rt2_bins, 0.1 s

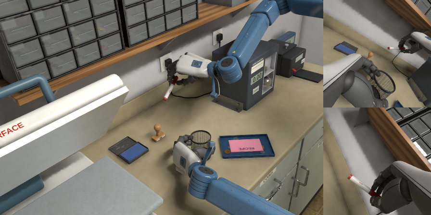R 778 -508 198, 44 -58 -68, 80 -10 60, 14, tips 21 48 177, 33 84 177, 9 83 178, -15 61 79, -31 60 72. L 697 -216 61, -47 -80 -37, -86 51 0, 74, tips 21 -18 176, 34 -112 178, 9 -114 178, -14 -60 80, -31 -59 72. Camera 756 730 861, 7 -84 -54, -100 -2 -9

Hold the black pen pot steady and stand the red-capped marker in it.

0 126 136 131 118 128 139 255 128 128 128 128 128 128 128 128 128 128 128 128 128 128 128 128 128 128 128 128 128 145 128 128 128 128 128 128 128 128 128 127 127 127 128 128 128
